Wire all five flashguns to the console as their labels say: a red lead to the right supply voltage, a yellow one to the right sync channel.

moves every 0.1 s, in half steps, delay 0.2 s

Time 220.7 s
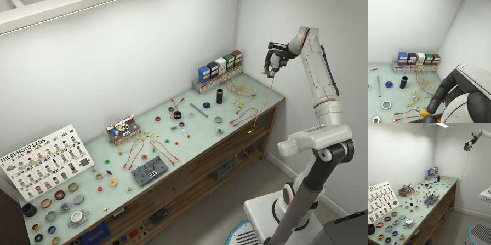C545 R592679505478598502507500600000t525554655i526580656m510564589r485561579l469559572e611664378

hold
hold
hold
hold
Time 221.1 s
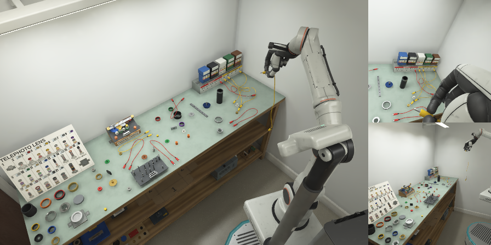C545 R592679505478598502507500600000t525554655i526580656m510564589r485561579l469559572e611664378

hold
hold
hold
hold
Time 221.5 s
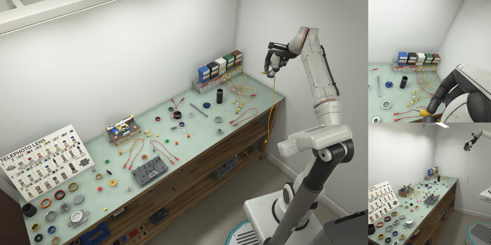C545 R592679505478598502507500600000t525554655i526580656m510564589r485561579l469559572e611664378

hold
hold
hold
hold
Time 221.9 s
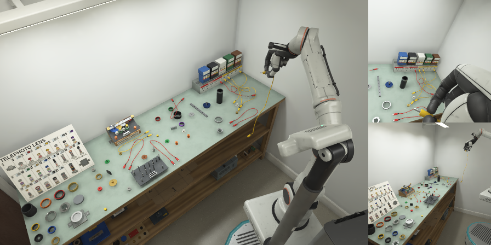C545 R592679505478598502507500600000t525554655i526580656m510564589r485561579l469559572e611664378

hold
hold
hold
hold
